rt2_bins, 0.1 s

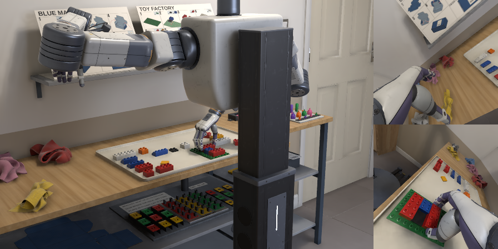R 432 -210 34, -2 1 -100, 2 100 1, 57, tips 14 11 124, 24 83 125, 6 83 125, -11 42 56, -22 42 51. L 379 381 397, 0 0 -100, -100 0 0, 96, tips 15 12 123, 21 -106 124, 4 -106 125, -13 -107 122, -28 -104 102. Base. Camera -1052 956 658, 78 -56 -27, -59 -81 -3

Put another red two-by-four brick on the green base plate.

0 128 128 128 128 128 128 142 128 128 128 128 128 128 128 128 128 128 128 128 128 128 128 128 128 128 128 128 128 0 128 128 128 128 128 128 128 128 128 128 128 128 128 128 128 128 128 128
